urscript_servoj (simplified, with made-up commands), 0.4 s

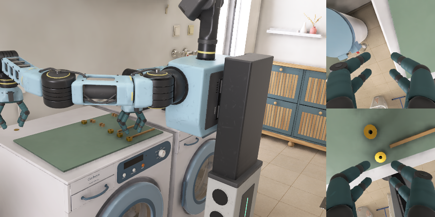R joints 79 15 -88 107 -101 93 24, 361 26 921, 0 -1 -100, -39 -92 1, 37, tips 19 -26 131, 19 27 131, -19 27 131, -19 -26 131. L joints 88 52 -80 59 -95 97 -105, 568 424 996, 0 0 -100, -38 -93 0, 36, tips 19 26 131, 19 -26 131, -19 -26 131, -19 26 131. Torso joints 697. Base. Camera -483 957 1420, 57 -77 -30, -79 -61 6
right: servoj([1.3731, 0.2584, -1.5273, 1.8600, -1.7578, 1.6220, 0.4187])
right: rq_move(170)
right: set_thumb([0.019, -0.026, 0.131])
right: set_index([0.019, 0.027, 0.131])
right: set_middle([-0.019, 0.027, 0.131])
right: set_ring([-0.019, -0.026, 0.131])
left: servoj([1.5394, 0.9027, -1.3930, 1.0374, -1.6641, 1.6885, -1.8330])
left: rq_move(172)
left: set_thumb([0.019, 0.026, 0.131])
left: set_index([0.019, -0.026, 0.131])
left: set_middle([-0.019, -0.026, 0.131])
left: set_ring([-0.019, 0.026, 0.131])
set_torso([0.697])
set_base([0.000, 0.000, 0.0000])

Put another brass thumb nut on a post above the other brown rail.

right: servoj([1.3119, 0.2583, -1.5983, 1.8322, -1.8387, 1.5496, 0.4067])
right: set_thumb([0.019, -0.027, 0.131])
right: set_ring([-0.019, -0.026, 0.132])
left: set_thumb([0.019, 0.026, 0.132])
left: set_index([0.019, -0.027, 0.132])
set_base([0.000, 0.000, -0.0001])
